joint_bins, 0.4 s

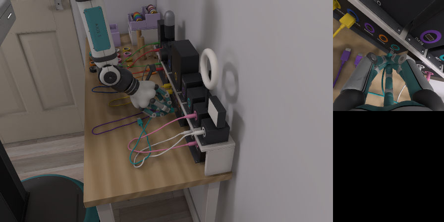R joints 13 64 112 -16 -41 110, 637 -83 72, 71 3 -70, -19 -96 -23, 9, tips 0 -13 145, 10 -3 145, 7 10 145, -6 11 146, -12 -6 146. Torso joints 820. Base. Camera 469 -896 682, 16 78 -60, 97 -22 -2

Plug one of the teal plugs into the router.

123 128 125 143 131 125 0 128 128 128 128 128 128 128 128 128 128 128 128 128 128 128 128 128 128 128
